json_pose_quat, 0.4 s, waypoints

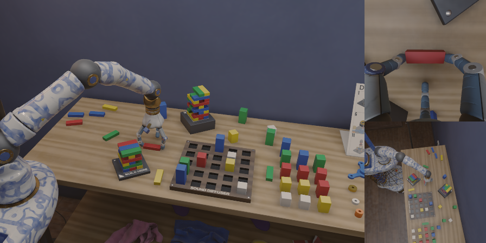R 547 -323 9, -1 0 -100, 51 86 -1, 86, tips 0 -51 147, 44 26 147, -43 25 147. Base. Camera -642 -711 915, 82 18 -54, 22 -98 0
{"arm": {"position": [0.547, -0.323, 0.009], "rotation": [0.005, -0.262, -0.965, 0.001], "gripper": 0.086, "thumb": [0.000, -0.051, 0.147], "index": [0.044, 0.026, 0.147], "middle": [-0.043, 0.025, 0.147]}, "base": [0.000, 0.000, 0.000]}

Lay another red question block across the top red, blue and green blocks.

{"arm": {"position": [0.545, -0.323, 0.031], "rotation": [0.005, -0.265, -0.964, 0.001], "gripper": 0.063, "thumb": [0.000, -0.046, 0.146], "index": [0.037, 0.022, 0.146], "middle": [-0.035, 0.020, 0.146]}}
